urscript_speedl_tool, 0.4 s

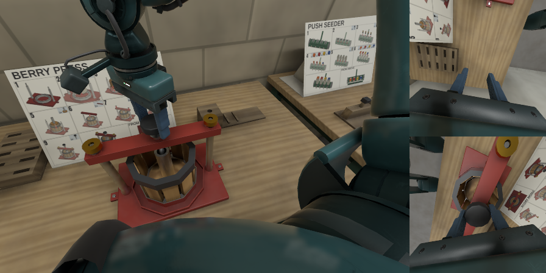R -105 246 257, 0 100 0, -79 0 61, 50. L -476 196 153, 0 100 1, 24 1 -97, 44. Base. Head -28 47. Camera 485, 0 74 68, 100 0 0

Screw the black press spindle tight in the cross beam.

speedl(in_tool([-0.001, 0.002, 0.000, 0.00, 0.00, -0.80]), a=5) # right
rq_move(115) # right
speedl(in_tool([0.000, 0.000, 0.000, 0.00, 0.00, 0.00]), a=5) # left
rq_move(154) # left
set_base([0.000, 0.000, 0.000])
set_head([0.00, 0.00])
